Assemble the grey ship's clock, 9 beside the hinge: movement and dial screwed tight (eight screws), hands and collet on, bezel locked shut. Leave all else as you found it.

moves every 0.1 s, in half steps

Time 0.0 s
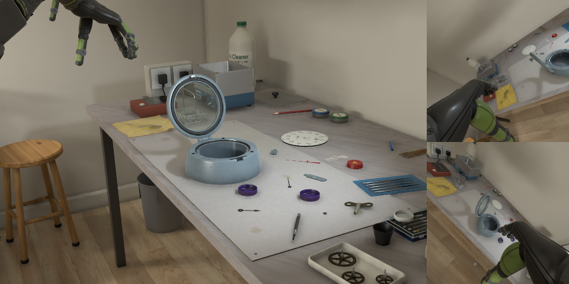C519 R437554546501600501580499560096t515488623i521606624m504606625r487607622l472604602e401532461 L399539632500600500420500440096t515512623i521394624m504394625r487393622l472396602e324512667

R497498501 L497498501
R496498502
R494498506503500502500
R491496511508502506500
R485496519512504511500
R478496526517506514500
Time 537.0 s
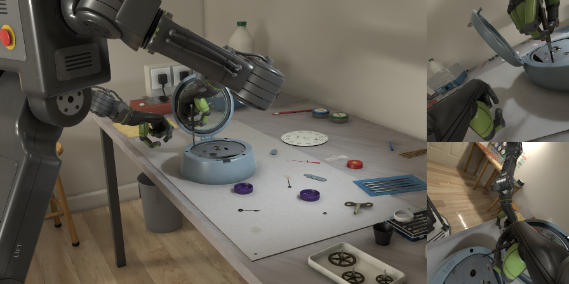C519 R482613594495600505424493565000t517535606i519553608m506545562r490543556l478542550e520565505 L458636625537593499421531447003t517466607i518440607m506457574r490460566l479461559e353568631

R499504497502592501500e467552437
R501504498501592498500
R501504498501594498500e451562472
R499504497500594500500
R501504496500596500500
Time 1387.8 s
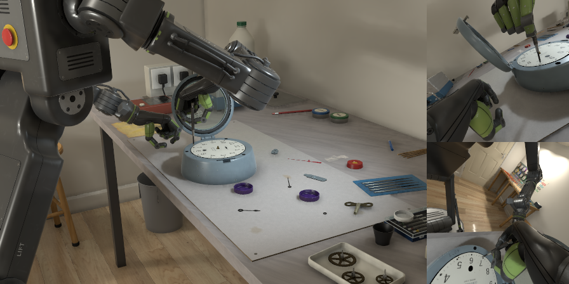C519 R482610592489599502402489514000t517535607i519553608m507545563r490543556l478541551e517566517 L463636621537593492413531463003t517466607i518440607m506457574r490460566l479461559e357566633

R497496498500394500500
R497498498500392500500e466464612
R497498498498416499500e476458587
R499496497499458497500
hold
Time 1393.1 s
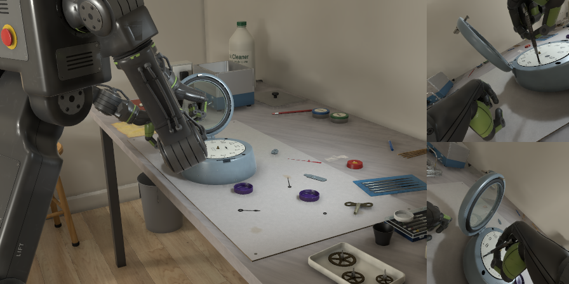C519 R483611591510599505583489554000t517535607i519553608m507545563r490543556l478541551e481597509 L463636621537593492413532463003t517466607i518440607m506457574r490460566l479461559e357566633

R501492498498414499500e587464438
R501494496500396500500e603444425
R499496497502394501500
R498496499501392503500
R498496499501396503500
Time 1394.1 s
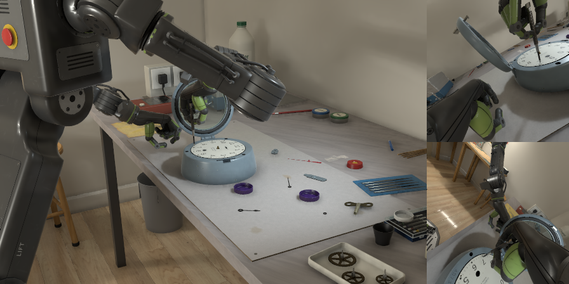C519 R483610592495600508430491570000t517535607i519553608m507545563r490543556l478541551e519567500 L463636621537593492413532463003t517466607i518440607m506457574r490460566l479461559e357566633

R494496501501398503500
R494496501502394501500
R496496499500392500500
R497498498500392500500
R497498498500392500500
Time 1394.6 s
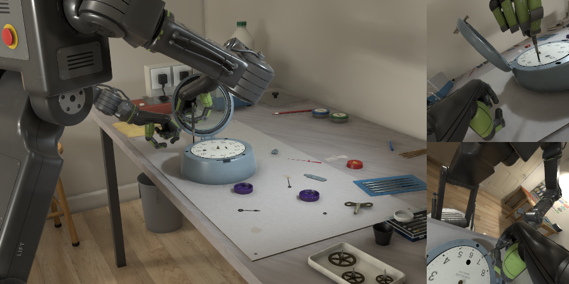C519 R482610592489599500402489481000t517535607i519553608m507545563r490543556l478541551e515564527 L463636621537593492413532463003t517466607i518440607m506457574r490460566l479461559e357566633

R497498498498404499500e473458598
R498498499498446499500
R501498498499484497500
hold
hold
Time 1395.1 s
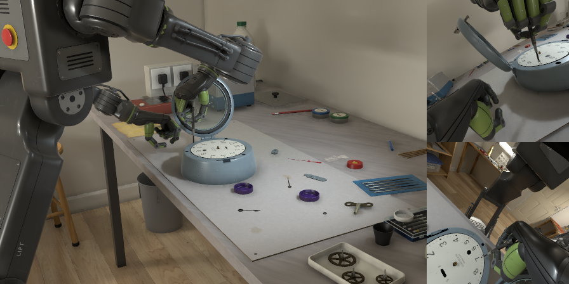C519 R482610592491599495420489441000t517535607i519553608m507545563r490543556l478541551e512559539 L463636621537593492413532463003t517466607i518440607m506457574r490460566l479461559e357566633

hold
hold
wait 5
R499498497
hold
hold
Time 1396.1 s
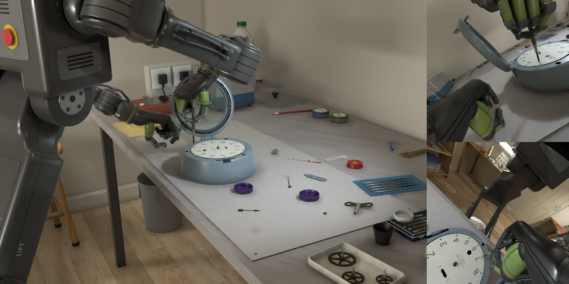C519 R482610592491599495420490441000t517535607i519553608m507545563r490543556l478541551e512559539 L463636621537593492413532463003t517466607i518440607m506457574r490460566l479461559e357566633

R499502494500516500500
R497504493500528500500
R497502493500522500500
R498498496
hold
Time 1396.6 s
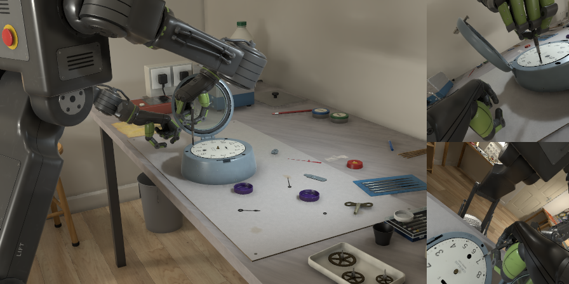C519 R481611591490599496412490453000t517535607i519553608m507545563r490543556l478541551e513561535 L463636621537593492413532463003t517466607i518440607m506457574r490460566l479461559e357566633

hold
hold
hold
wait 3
R500498500
hold
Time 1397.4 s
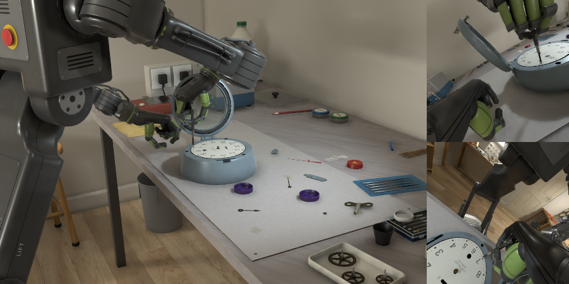C519 R481611591490599496413490453000t517535607i519553608m507545563r490543556l478541551e513561535 L463636621537593492413532463003t517466607i518440607m506457574r490460566l479461559e357566633

hold
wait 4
R499500497
R499502497
R499502497500508500500
R499502497500522500500
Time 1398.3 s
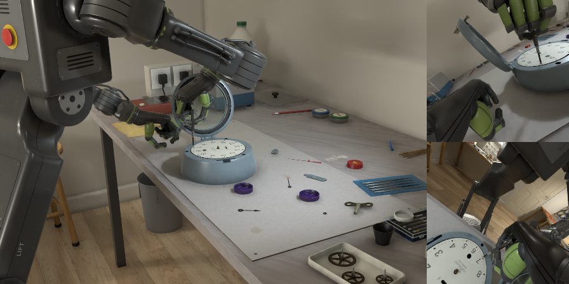C519 R481611591490599496411490457000t517535607i519553608m507545563r490543556l478541551e513561535 L463636621537593492413532463003t517466607i518440607m506457574r490460566l479461559e357566633

R501502498502546501500e519506457
R501502498502570501500
R502502497500590500500t501513493i503487491
R504500498500598500500
R504500498500604500500
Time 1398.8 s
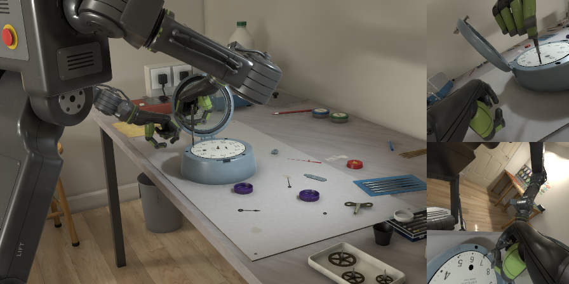C519 R482611592491599504405490528000t517535607i519553608m507545563r490543556l478541551e519564515 L463636621537593492413532463003t517466607i518440607m506457574r490460566l479461559e357566633

R501500498501604498500
R501502498501600498500
R498502499502596501500e478534428
R498502499502592501500e461556443
R499502497501590498500
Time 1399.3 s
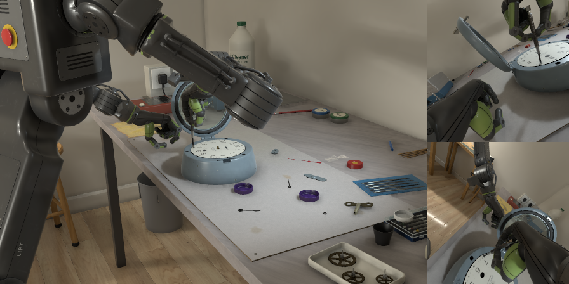C519 R483611592498599510463490592000t517535606i519553608m507545563r490543556l478541551e517570494 L463636621537593492413532463003t517466607i518440607m506457574r490460566l479461559e357566633

R499502497501594498500
R498502499501600498500e423580499
R498502499501604498500
R499502497501606498500
R499502497501604498500
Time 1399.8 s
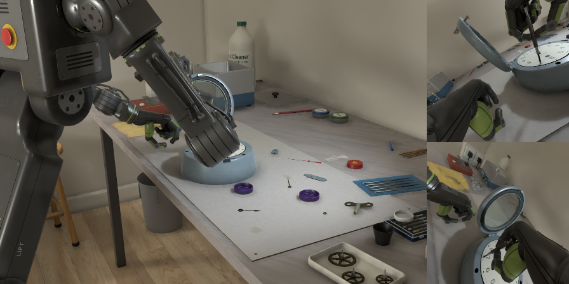C519 R483611591507599509552489585000t517535606i519553608m507545563r490543556l478541551e496589497 L463636621537593492413532463003t517466607i518440607m506457574r490460566l479461559e357566633

R497502498499604497500e397554578
R497502498498582499500
R497502498498542499500
hold
hold
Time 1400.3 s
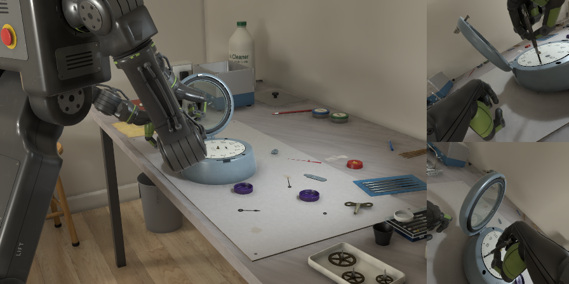C519 R483611591510599504584489552000t517535606i519553608m507545563r490543556l478541551e480597509 L463636621537593492413532463003t517466607i518440607m506457574r490460566l479461559e357566633

R501502496
R501500498
R500496500
R500492500500476500500
R501490498502434501500
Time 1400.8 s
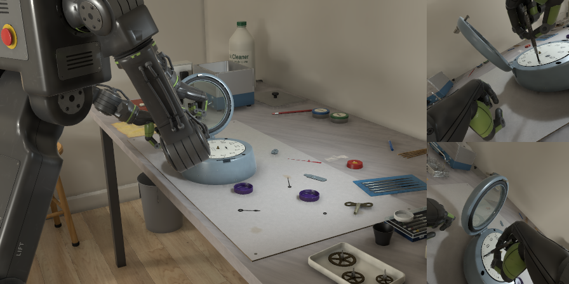C519 R483611592510599505576489564000t517535607i519552608m507545563r490543556l478541551e482597508 L463636621537593492413532463003t517466607i518440607m506457574r490460566l479461559e357566633

R502494497502404501500e598456426
R502496497502394501500
R501494498502392501500
R497494501501394503500
R497496501499398502500
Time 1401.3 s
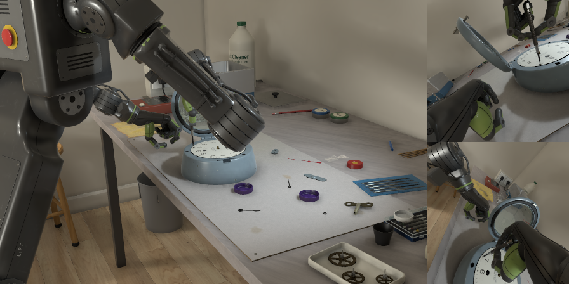C519 R483610592501600509490491599000t517535607i519552608m507545563r490543556l478541551e508580493 L463636621537593492413532463003t517466607i518440607m506457574r490460566l479461559e357566634

R498496499501404503500
R500496500501406503500
R500494500502408501500
R499494502503406502500
R496496502501400503500
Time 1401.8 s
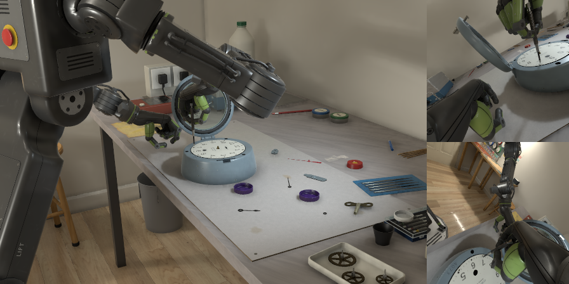C519 R483610592493600507417490555000t517535607i519552608m507545563r490543556l478541551e519567502 L463636621537593492413532463003t517466607i518440607m506457574r490460566l479461559e357566634

R494496501501396503500
R494496501500392500500
R496498499500392500500
R497498498500392500500
R497498498498394499500e467464608
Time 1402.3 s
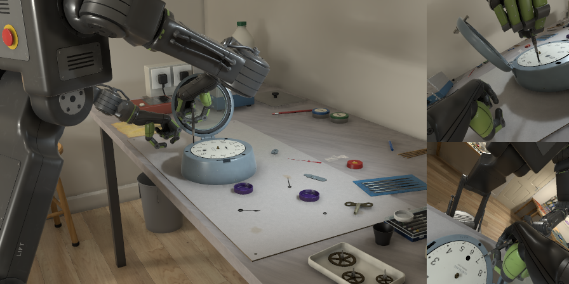C519 R482610592489599498409489460000t517535607i519552608m507545563r490543556l478541551e514563530 L463636621537593492413532463003t517466607i518440607m506457574r490460566l479461559e357566634

R498498496498428499500
R499498497498470499500e492480531
hold
hold
hold
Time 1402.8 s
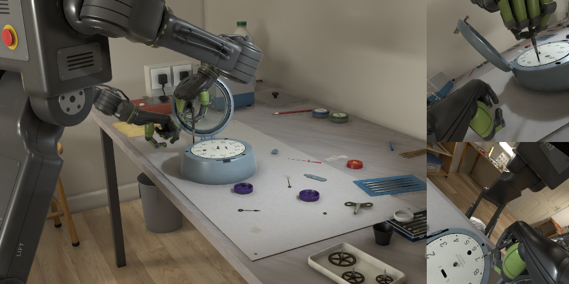C519 R482610591491599495420489440000t517535607i519552608m507545563r490543556l478541551e512559539 L463636621537593492413532463003t517466607i518440607m506457574r490460566l479461559e357566634

hold
hold
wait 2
R498500496501510498500
R497504493501516498500
R499502494500512500500
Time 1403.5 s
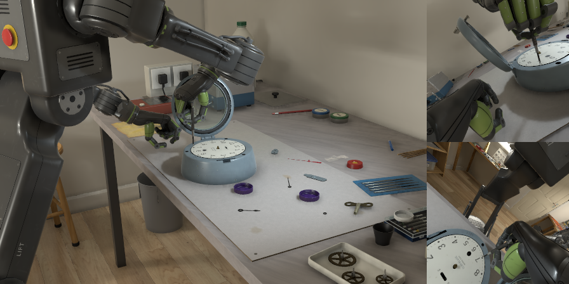C519 R481611591491600495417490446000t517535607i519552608m507545563r490543556l478541551e512560537 L463636621537593492413532463003t517466607i518440607m506457574r490460566l479461559e357566634

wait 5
R499498497
hold
hold
R499500497
R499502497500502500500
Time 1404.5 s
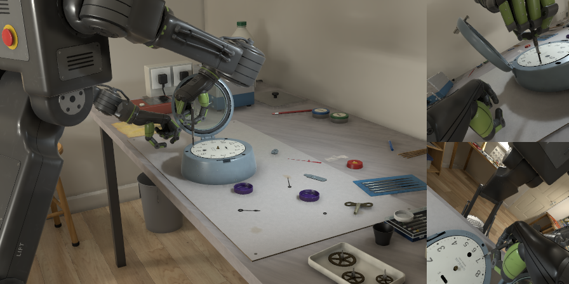C519 R481611591491599495416490447000t517535607i519552608m507545563r490543556l478541551e513560537 L463636621537593492413532463003t517466607i518440607m506457574r490460566l479461559e357566634

R499504497500510500500
R498502499500520500500
R499502497500538500500
R501502498500556500500
R504502498500570500500
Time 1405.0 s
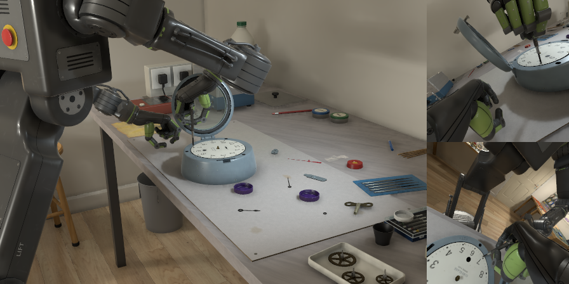C519 R481611592490599499403490478000t517535607i519552608m507545563r490543556l478541551e515562530 L463636621537593492413532463003t517466607i518440607m506457574r490460566l479461559e357566634

R504502498500580500500
R502502497502584501500e523508412
R501502498503584499500
R501502498500584500500
R501502498500584500500
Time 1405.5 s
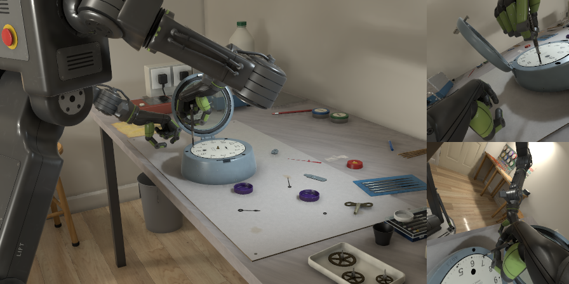C519 R482611592492600506415490552000t517535606i519552608m507545563r490543556l478541551e520564508 L463636621537593492413532463003t517466607i518440607m506457574r490460566l479461559e357566633

R502502497500586500500
R502502497500586500500
R499502497500584500500
R498502496501582498500e472540467
R499502497501584498500
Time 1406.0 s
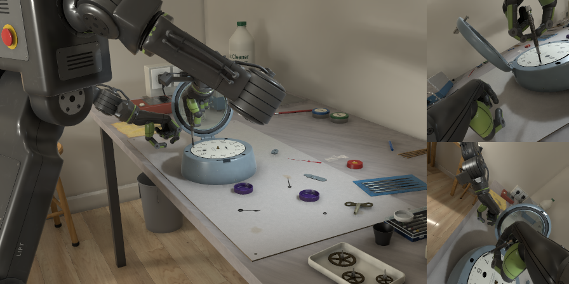C519 R483611592499600510477490597000t517535606i519552608m507545563r490543556l478541551e518568494 L463636621537593492413532463003t517466607i518440607m506457574r490460566l479461559e357566633

R499502497501586498500
R499502497501586498500
R499504497501586498500
R498504499501586498500
R498504499498586499500
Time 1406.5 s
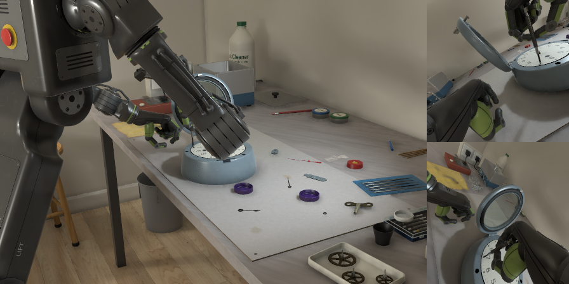C519 R483611592507599509552489585000t517535606i519553608m507545563r490543556l478541551e501586498 L463636621537593492413532463003t517466607i518440607m506457574r490460566l479461559e357566633

R499504497498586499500e422550566
R498504496499580497500
R498504496499550497500
R498504496498518499500
hold
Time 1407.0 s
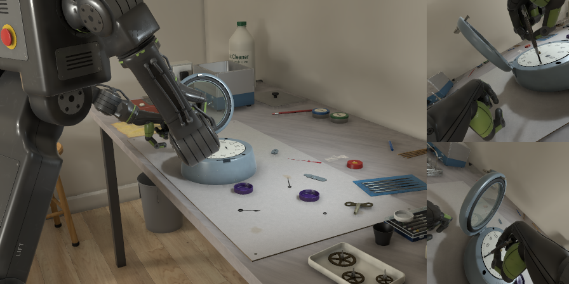C519 R483612591510599504584489553000t517535606i519552608m507545563r490543556l478541551e487594511 L463636621537593492413532463003t517466607i518440607m506457574r490460566l479461559e357566633

Rt503513493i503488492
R499502497
R501498498
R500492500500492500500
R502490501500456500500
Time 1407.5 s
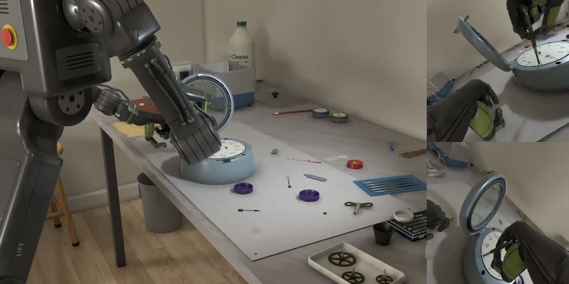C519 R483611592510599505581489558000t517535607i519552608m507545563r490543556l478541551e488594510 L463636621537593492413532463003t517466607i518440607m506457574r490460566l479461559e357566633

R501492498500416500500e582458435
R502494497502396501500e601436421
R501496496502392501500
R499496497502394501500
R497496498501396503500
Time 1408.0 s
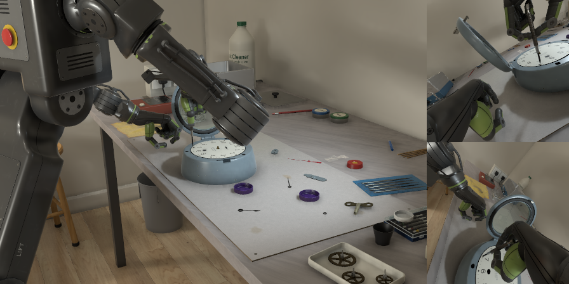C519 R483611592503599510499490600000t517535607i519552608m507545563r490543556l478541551e510578494 L463636621537593492413532463003t517466607i518440607m506457574r490460566l479461559e357566633

R497494501501404503500
R500494500501414503500
R500496500501416503500
R500498500502416501500
R499496502502414501500
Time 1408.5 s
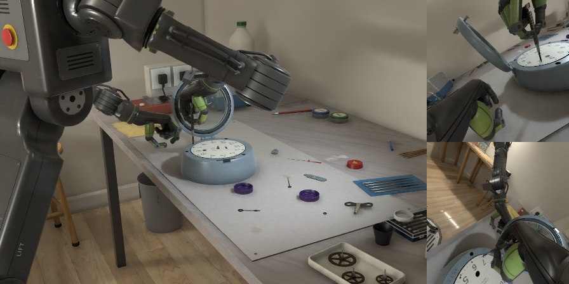C519 R483610592495600508427491568000t517535607i519552608m507545563r490543556l478541551e521563499 L463636621537593492413532463003t517466607i518440607m506457574r490460566l479461559e357566633

R496496502501406503500
R494496501501398503500
R494498501502392501500e482488610
R496498499500390500500
R497498498498392499500e467472618
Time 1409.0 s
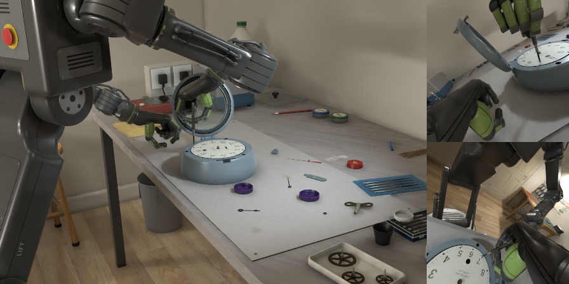C519 R482610592489599500403489479000t517535607i519552608m507545563r490543556l478541551e518561525 L463636621537593492413532463003t517466607i518440607m506457574r490460566l479461559e357565633

R495498497498396499500
R498498496500428500500
R499498497499470497500
hold
hold
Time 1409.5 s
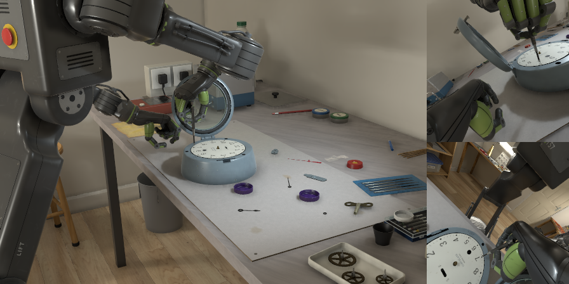C519 R482610592491599495420490441000t517535607i519552608m507545563r490543556l478541551e512557540 L463636621537593492413532463003t517466607i518440607m506457574r490460566l479461559e357566633

R499500497500500500500
hold
hold
hold
hold
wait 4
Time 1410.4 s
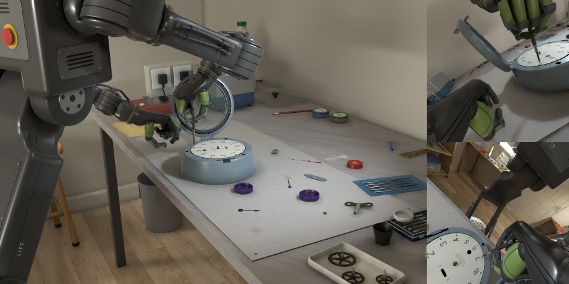C519 R481610592491599495420490440000t517535607i519552608m507545563r490543556l478541551e512557540 L463636621537593492413532463003t517466607i518440607m506457574r490460566l479461559e357566633

R496500495500502500500
R494502494500504500500
R496502495
hold
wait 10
R498500499
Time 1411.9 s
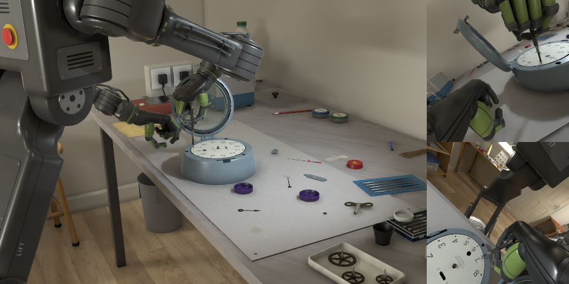C519 R481611591491599495419490442000t517535607i519552608m507545563r490543556l478541551e512558539 L463636621537593492413532463003t517466607i518440607m506457574r490460566l479461559e357566633

hold
R498500499
hold
R501500498
hold
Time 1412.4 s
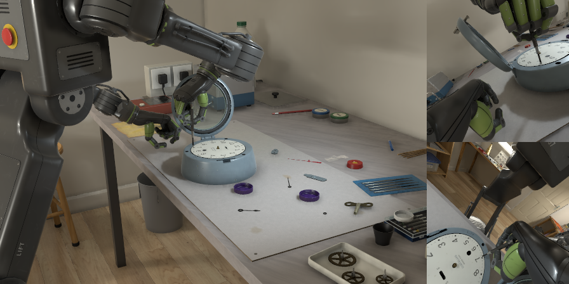C519 R481611592491599495419490442000t517535606i519552608m507545563r490543556l478541551e512558539 L463636621537593492413532463003t517466607i518440607m506457574r490460566l479461559e357566633

hold
hold
hold
hold
R499502497
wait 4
R499502497500534500500
R501502498500568500500e530512441
R502502497500580500500
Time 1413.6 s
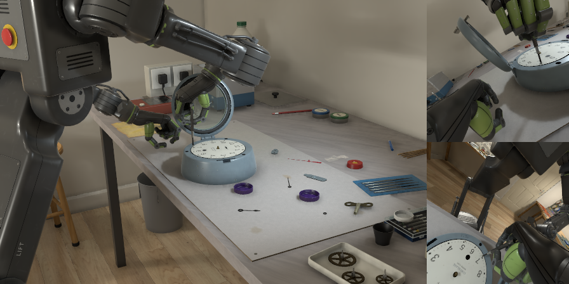C519 R481611592490599498405490470000t517535606i519552608m507545563r490543556l478541551e515559533 L463636621537593492413532463003t517466607i518440607m506457574r490460566l479461559e357566633

R502502497502576501500
R502502497502548501500
hold
R498502499500504500500
hold
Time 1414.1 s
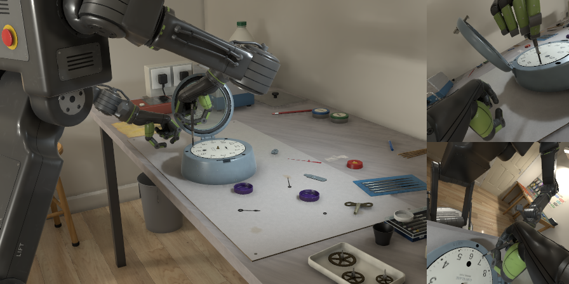C519 R481611592490599502401490498000t517535606i519552608m507545563r490543556l478541551e519561522 L463636621537593492413532463003t517466607i518440607m506457574r490460566l479461559e357566634

hold
hold
R501502496500532500500
R502502497500566500500
R503502495500580500500e518498418
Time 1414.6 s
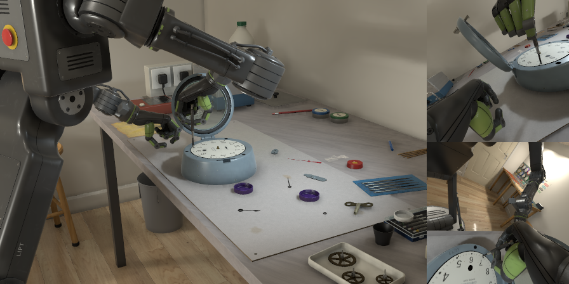C519 R482611592491599505405490529000t517535606i519552608m507545563r490543556l478541551e521562515 L463636621537593492413532463003t517466607i518440607m506457574r490460566l479461559e357566634

R502500494500576500500
R501500496502548501500
hold
hold
hold
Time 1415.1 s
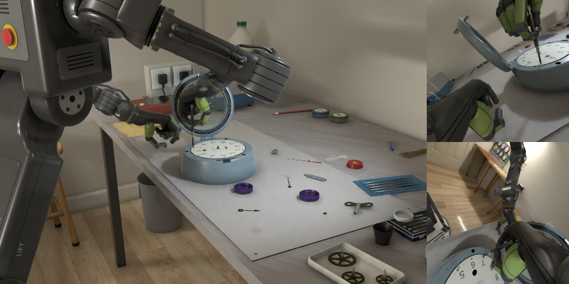C519 R482611592492599508417489554000t517535606i519552608m507545563r490543556l478541551e523561505 L463636621537593492413532463003t517466607i518440607m506457574r490460566l479461559e357566633

hold
hold
R499502497498534499500
R501504496498566499500
R500504493500576500500
R500502493500574500500
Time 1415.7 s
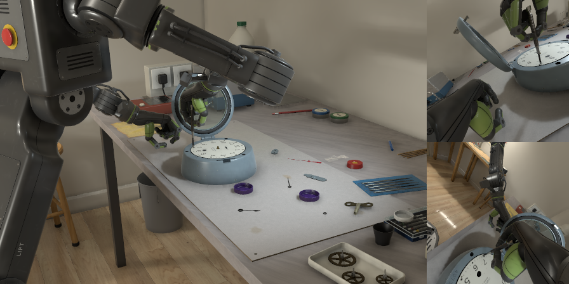C519 R483611592496599509443490582000t517535606i519552608m507545563r490543556l478541551e523560498 L463636621537593492413532463003t517466607i518440607m506457574r490460566l479461559e357566633

R499502497500548500500
R498502499500520500500
R498502499500504500500
hold
hold
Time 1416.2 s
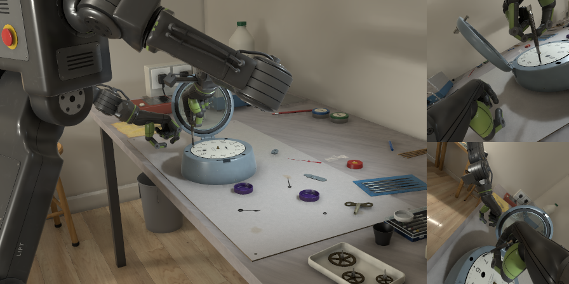C519 R483611592498599511462489592000t517535606i519552608m507545563r490543556l478541551e522562495 L463636621537593492413532463003t517466607i518440607m506457574r490460566l479461559e357566633

R499504494498532499500
R497504493498566499500
R497504493500580500500
R501502496500576500500
R502502497500550500500
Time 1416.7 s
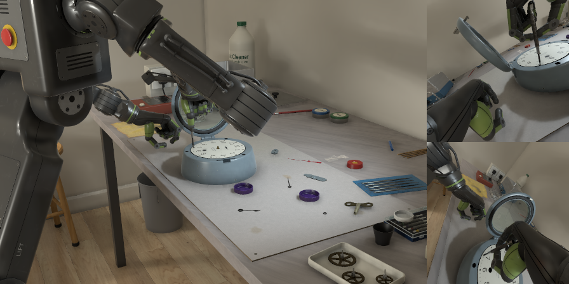C519 R483611591503599510517489598000t517535606i519552608m507545563r490543556l478541551e514573494 L463636621537593492413532463003t517466607i518440607m506457574r490460566l479461559e357566633

hold
hold
hold
hold
R496502495498534499500
R496504495498566499500
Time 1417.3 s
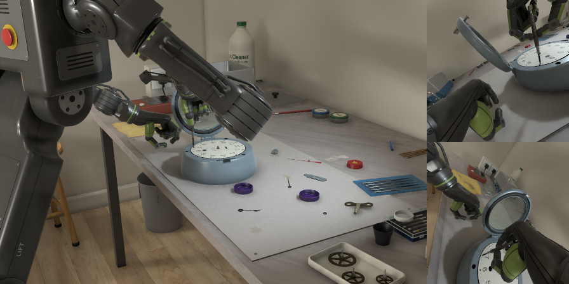C519 R484611591505599510529489595000t517535606i519552608m507545563r490543556l478541551e510578496 L463636621537593492413532463003t517466607i518440607m506457574r490460566l479461559e357566633

R494504494498580499500
R496504495498576499500
R496504495498548499500
R498502496498518499500
hold
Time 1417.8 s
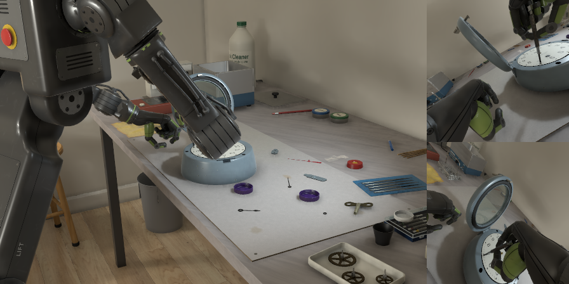C519 R483612590509599507572489569000t517535606i519552608m507545563r490543556l478541551e497589505 L463636621537593492413532463003t517466607i518440607m506457574r490460566l479461559e357566633

hold
R499502497500500500500
hold
hold
R499496502497500498500
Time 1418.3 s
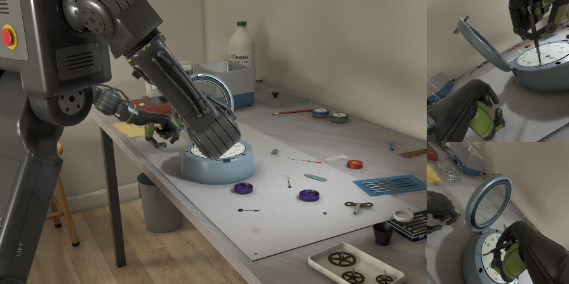C519 R483612590509599507572489569000t517535606i519552608m507545563r490543556l478541551e497589505 L463636621537593492413532463003t517466607i518440607m506457574r490460566l479461559e357566633

R498490506493494496500
R497490508495460497500
R501492503498424499500e568448452
R502494497502408501500e582430435
R501494496502404501500
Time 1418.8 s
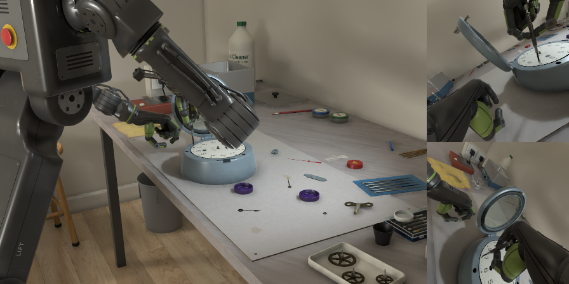C519 R483610592509599508533490594000t517535606i519552608m507545563r490543556l478541551e508580499 L463636621537593492413532463003t517466607i518440607m506457574r490460566l479461559e357566633

R498496499501402503500
R497496501501404503500
R498496499501412503500
R500494500502420501500
R500494500503422502500
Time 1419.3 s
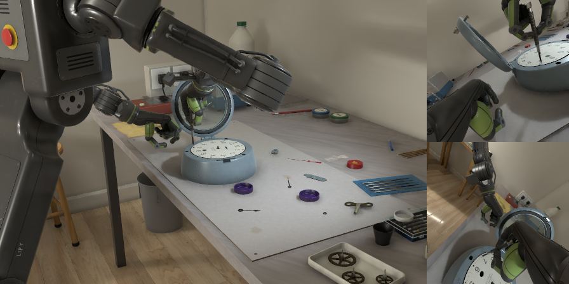C519 R483610592500599510452491587000t517535606i519552608m507545563r490543556l478541551e522561496 L463636621537593492413532463003t517466607i518440607m506457574r490460566l479461559e357566634

R500496500501424503500
R497494501501428503500
R494494501502456501500
R496496499502484501500
hold
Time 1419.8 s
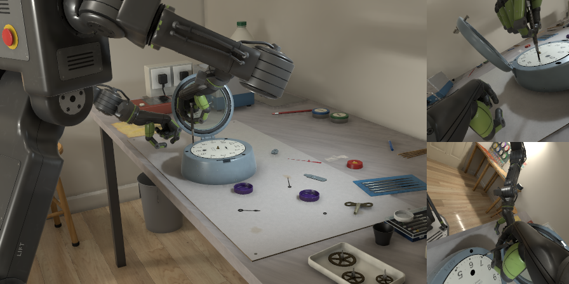C519 R482610592494599510417490555000t517535606i519552608m507545563r490543556l478541551e524558504 L463636621537593492413532463003t517466607i518440607m506457574r490460566l479461559e357566633

hold
hold
hold
hold
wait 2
R499502497500504500500
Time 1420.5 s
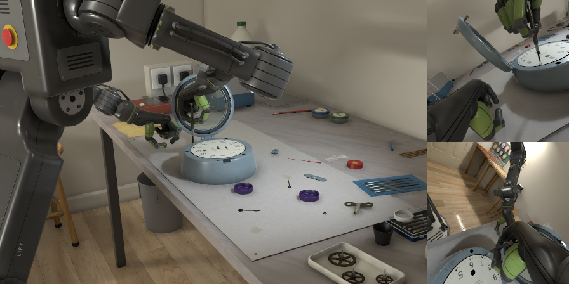C519 R482610592494599510417489555000t517535606i519552608m507545563r490543556l478541551e524559504 L463636621537593492413532463003t517466607i518440607m506457574r490460566l479461559e357566633

R499506497500506500500
hold
R498500499500502500500
hold
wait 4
R499500497
